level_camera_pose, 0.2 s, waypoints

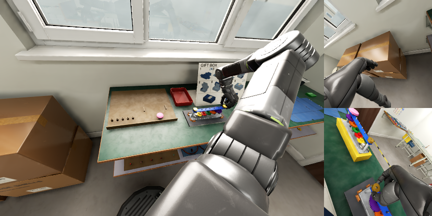R 459 463 487, 0 100 0, 70 -1 -71, 10, tips 16 29 124, 16 65 125, 6 45 63, -10 43 56, -22 42 51. L -447 310 15, 0 100 0, 71 0 -70, 96, tips 15 12 123, 21 -106 124, 4 -106 125, -13 -107 122, -28 -104 102. Base. Head -46 41. Camera 558, 8 73 68, 99 -10 0
R615616372500600500570499429010t500500500i500500500m500500500r500500500l500500500 L388578254500600500571500430096t500500500i500500500m500500500r500500500l500500500 B500500500 E500500

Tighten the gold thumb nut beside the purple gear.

R615616372500600500570500429000t501510498i501491498l501499501
